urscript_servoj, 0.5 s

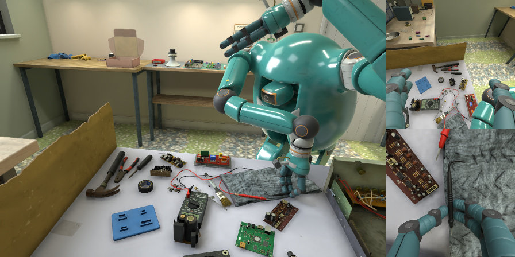R joints 93 -5 -75 79 -117 92 35, 297 207 19, -1 0 -100, -39 -92 0, 7, tips 0 -12 145, 12 12 146, -12 12 146. L joints 97 63 -20 127 -94 80 -59, 458 43 468, 50 -66 -56, -81 -58 -3, 126, tips 0 75 145, 12 -74 147, -12 -74 147. Torso joints 400. Base. Camera 939 509 525, -55 -72 -41, -80 60 2
servoj([1.6147, -0.0866, -1.3137, 1.3789, -2.0447, 1.6040, 0.6031]) # right
rq_move(241) # right
set_thumb([0.000, -0.012, 0.145]) # right
set_index([0.012, 0.012, 0.146]) # right
set_middle([-0.012, 0.012, 0.146]) # right
servoj([1.6920, 1.0938, -0.3560, 2.2140, -1.6396, 1.4027, -1.0220]) # left
rq_move(0) # left
set_thumb([0.000, 0.075, 0.145]) # left
set_index([0.012, -0.074, 0.147]) # left
set_middle([-0.012, -0.074, 0.147]) # left
set_torso([0.400])
set_base([0.000, 0.000, 0.0000])

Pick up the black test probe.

servoj([1.6335, -0.0793, -1.2943, 1.4039, -2.0314, 1.6241, 0.6167]) # right
rq_move(255) # right
set_thumb([0.000, 0.005, 0.138]) # right
set_index([0.012, 0.000, 0.142]) # right
set_middle([-0.012, -0.001, 0.142]) # right
servoj([1.6946, 1.0934, -0.3564, 2.2140, -1.6394, 1.4038, -1.0208]) # left
